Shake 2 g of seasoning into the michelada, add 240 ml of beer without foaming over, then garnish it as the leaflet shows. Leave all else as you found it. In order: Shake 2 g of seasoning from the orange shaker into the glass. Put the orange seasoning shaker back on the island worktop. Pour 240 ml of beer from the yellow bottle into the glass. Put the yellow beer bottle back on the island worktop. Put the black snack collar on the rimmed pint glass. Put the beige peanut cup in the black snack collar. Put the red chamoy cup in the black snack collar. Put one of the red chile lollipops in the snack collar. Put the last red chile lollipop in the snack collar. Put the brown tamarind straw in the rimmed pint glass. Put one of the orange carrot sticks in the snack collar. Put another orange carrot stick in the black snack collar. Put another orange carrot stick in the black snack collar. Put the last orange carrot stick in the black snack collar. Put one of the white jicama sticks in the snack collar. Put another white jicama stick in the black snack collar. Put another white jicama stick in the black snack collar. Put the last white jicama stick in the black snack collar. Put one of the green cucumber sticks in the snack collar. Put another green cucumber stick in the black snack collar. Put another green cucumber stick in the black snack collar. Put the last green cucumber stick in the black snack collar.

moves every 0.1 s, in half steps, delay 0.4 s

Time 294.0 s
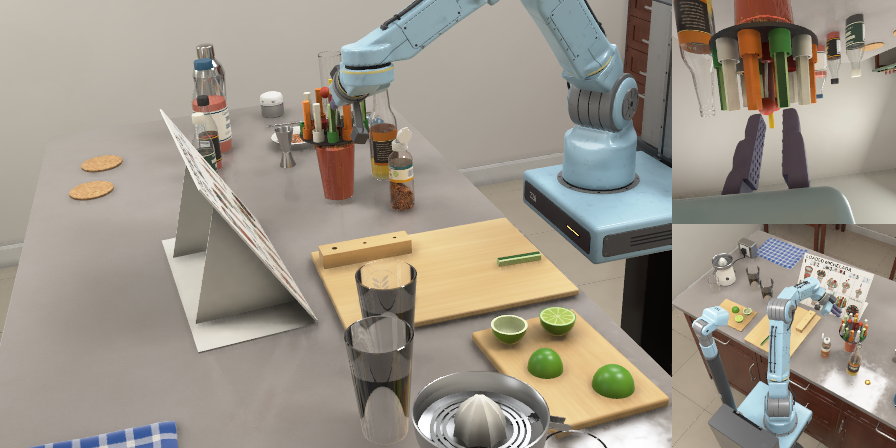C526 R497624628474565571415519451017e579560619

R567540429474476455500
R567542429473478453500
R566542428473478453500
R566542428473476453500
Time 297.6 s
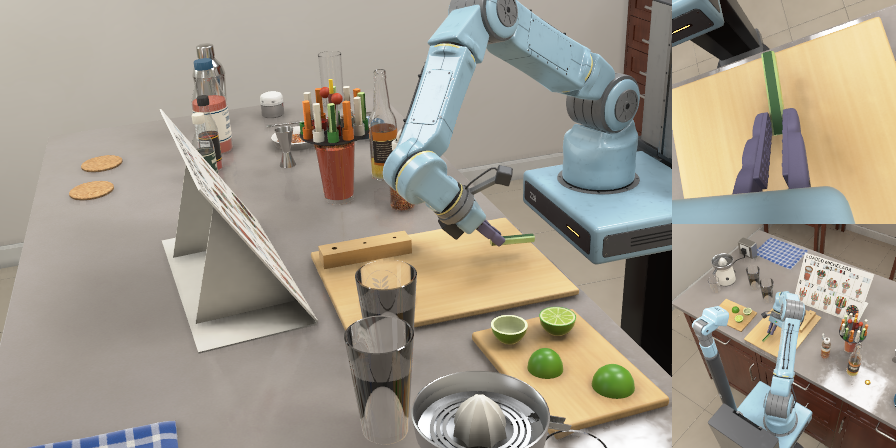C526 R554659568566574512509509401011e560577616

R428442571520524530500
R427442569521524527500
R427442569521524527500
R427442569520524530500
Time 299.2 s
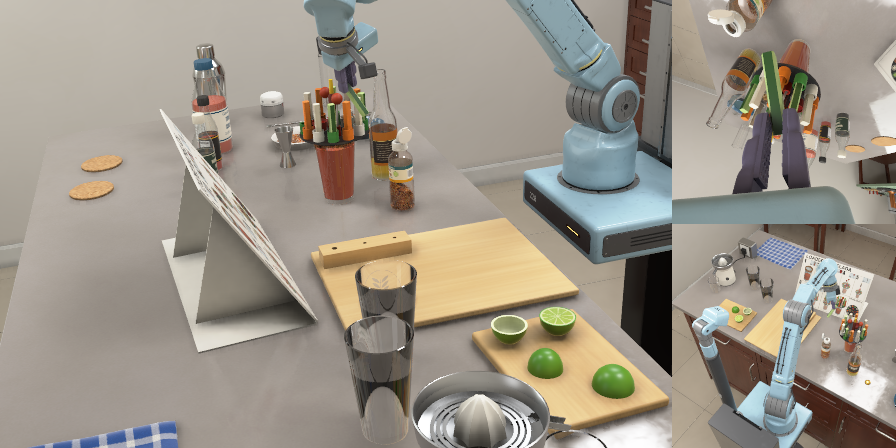C526 R491607631502591542421527445011e568560633

R459546573520526535500
R470574547516524532500e489508501
R476572519510516524500
R478556505506508515500
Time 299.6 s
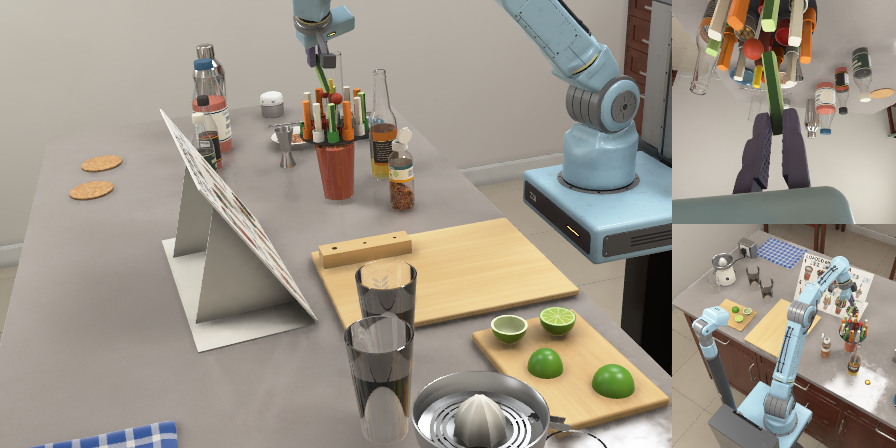C526 R479605650491581558407514466011e564563635

R487528497501504506500
hold
hold
hold
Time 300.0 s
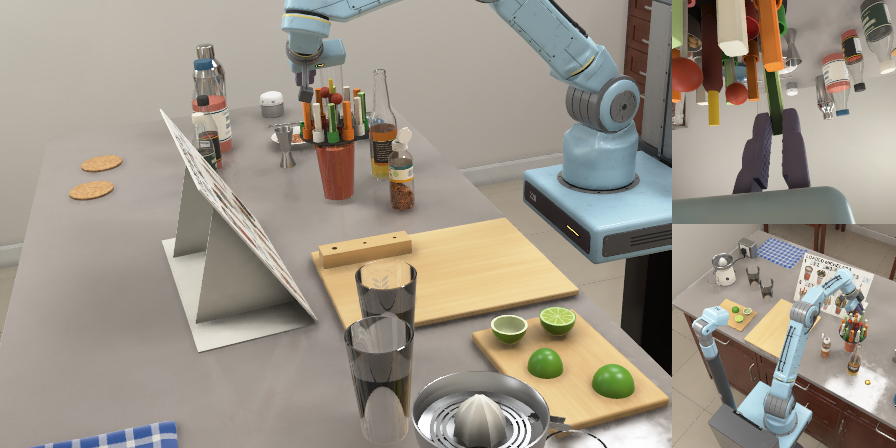C526 R474618654486575565403502477011e560566634

R501510497501500502500
R501518497
R501520497499500503500
R499520498
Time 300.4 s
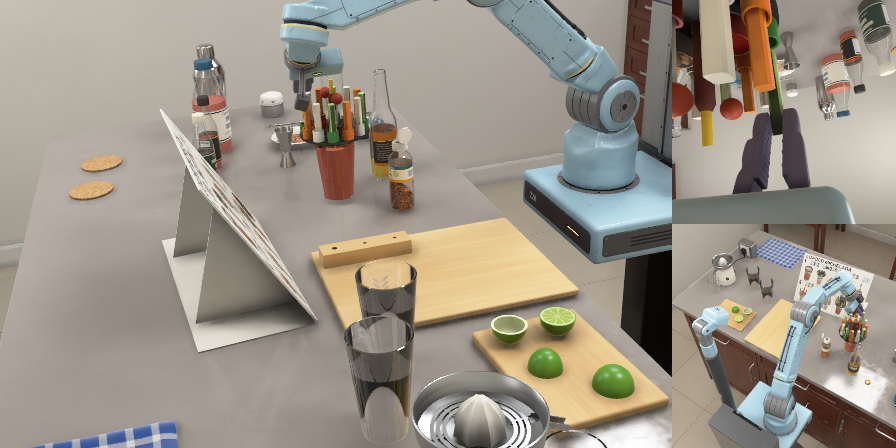C526 R474618654486575565403501477011e560566634

R500522500
R500522500
R500514500
hold
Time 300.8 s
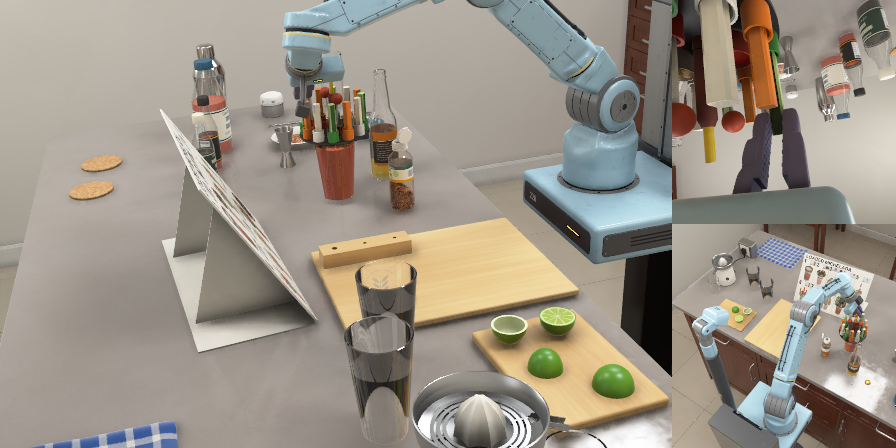C526 R474622654485575565403500477011e560567633

hold
hold
R500500500500500500510
R500500500500500500506
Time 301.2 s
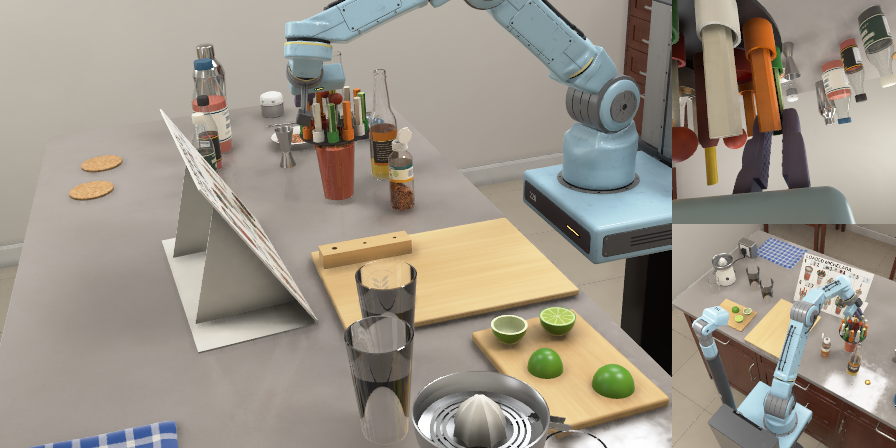C526 R474626654485575565403500477011e559567633

hold
hold
R497500499
hold
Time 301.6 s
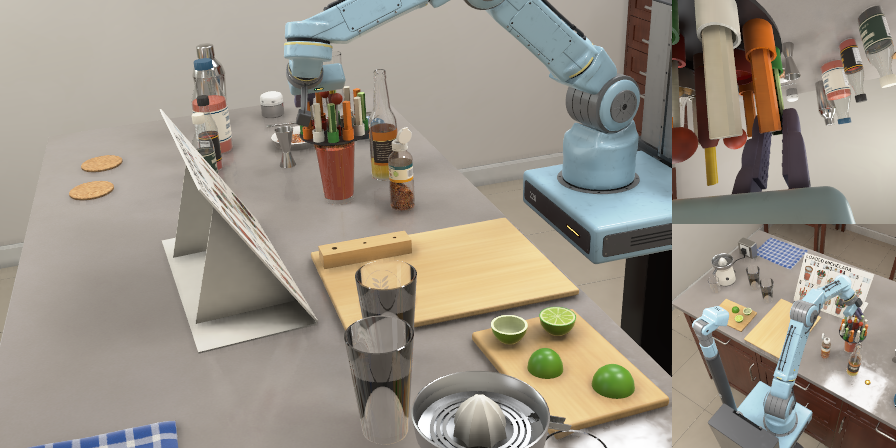C526 R474626654485575565403500477018e559567633

R497502499
hold
hold
hold
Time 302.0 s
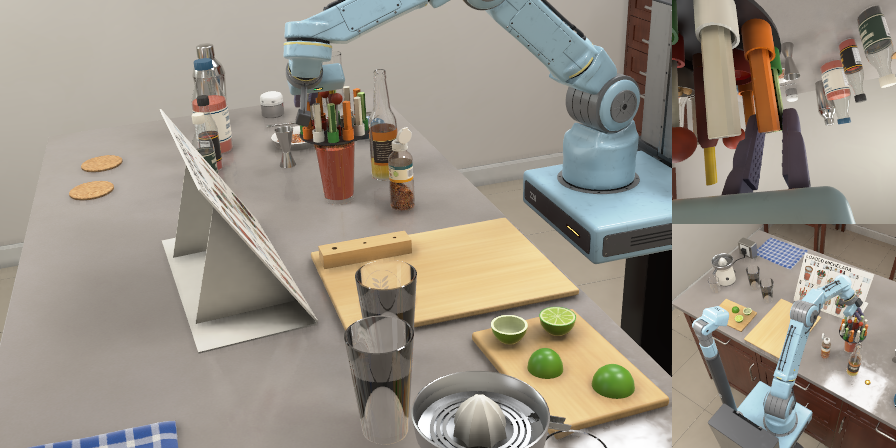C526 R473626653485575565403500477017e559568633

R503486487
R508470476
R520458465497500499500
R534454462494500496511
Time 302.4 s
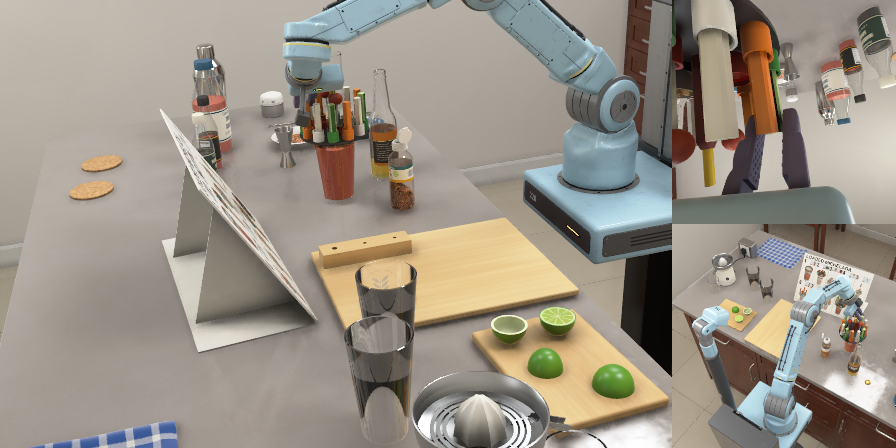C526 R473626653485575565403500477017e559568633

R561454466488500495500
R586460476486500494521
R605472489485500497500
R610486500485502497515
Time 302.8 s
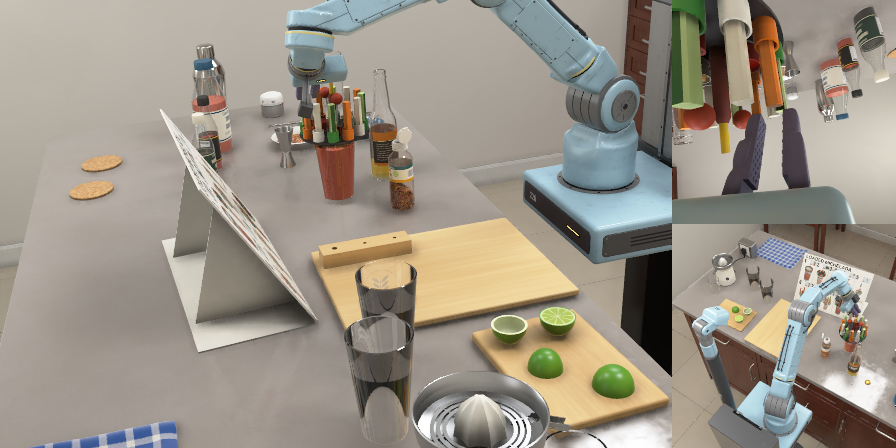C526 R477618647485576563403500477021e563565631

R610494509484502495500
R608498514484500495500
R609500516485500497500
R604500514485500497500
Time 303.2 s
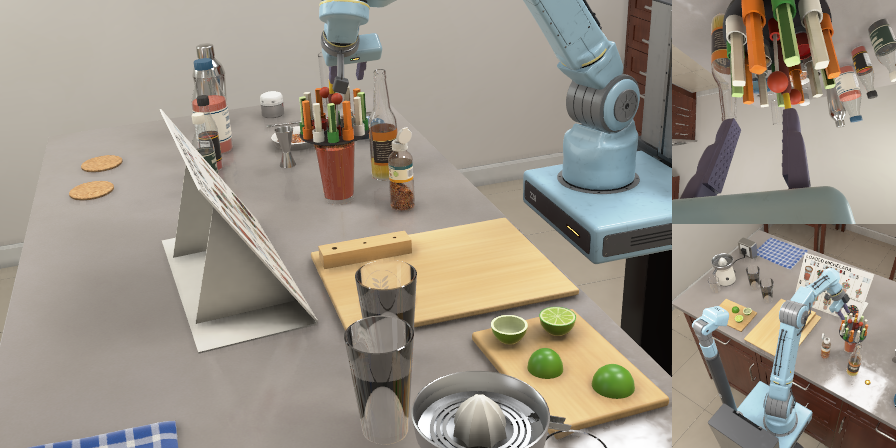C526 R501612644488584553403500477050e581551637

R584502511489500497500
R560502507492500497500
R531502504
hold
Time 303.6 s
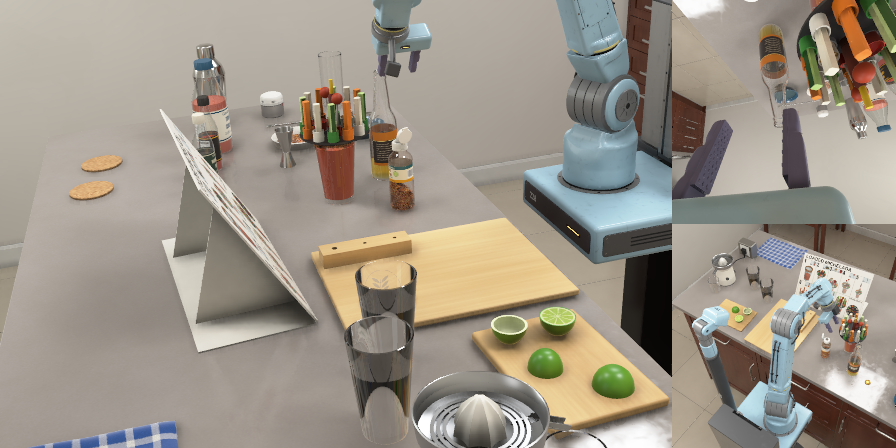C526 R524612647489590543403500477050e600541648

hold
R497500499
hold
hold
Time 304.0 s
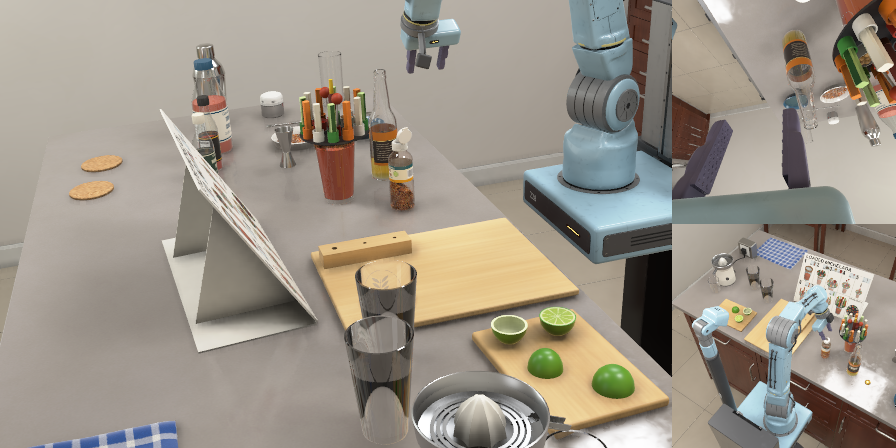C526 R530612647490591541403500476050e607539652

hold
hold
hold
hold
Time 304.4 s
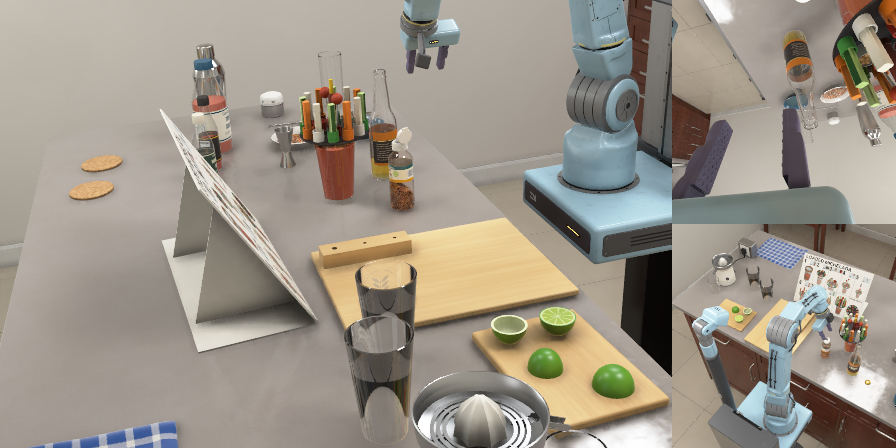C526 R530612647490591541403500477050e607539652

hold
hold
hold
hold
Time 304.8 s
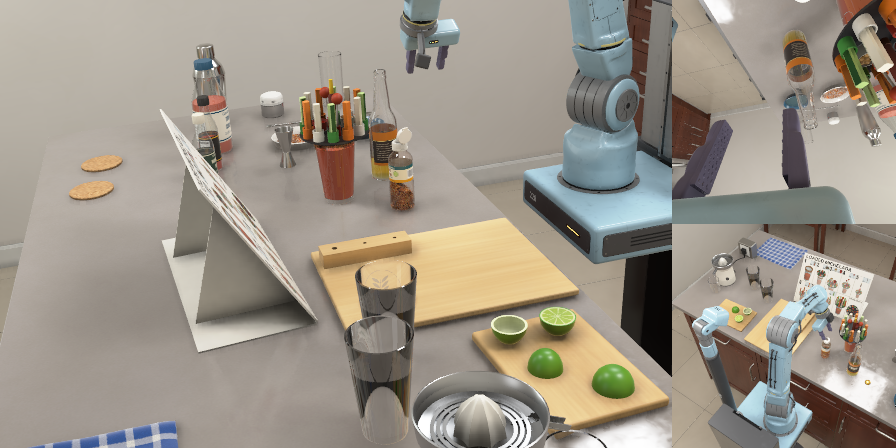C526 R530612647490591541403500477050e607539652

hold
hold
hold
hold
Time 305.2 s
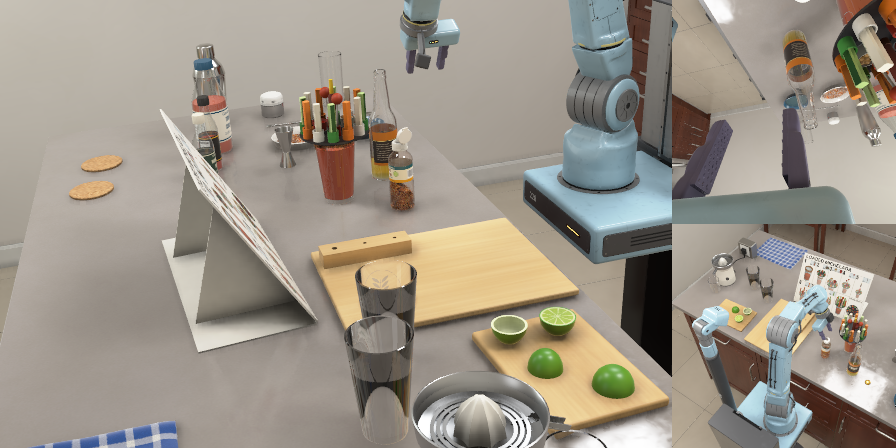C526 R530612647490591541403500477050e607539652

hold
hold
hold
hold
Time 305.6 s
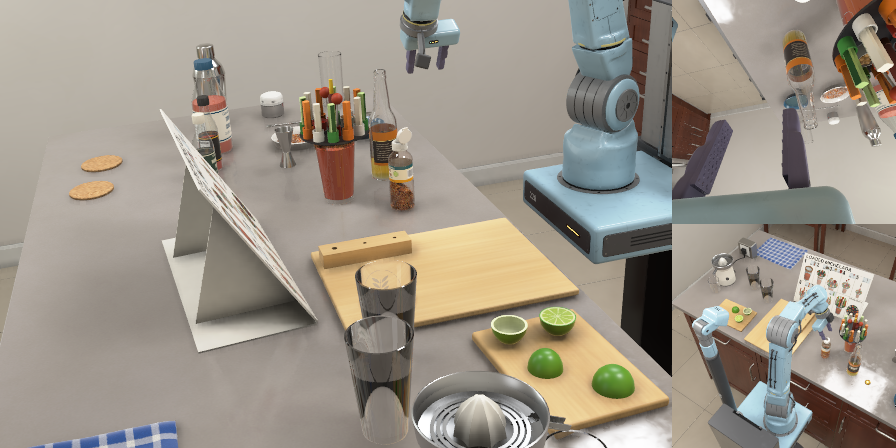C526 R530612647490591541403500477050e607539652

done
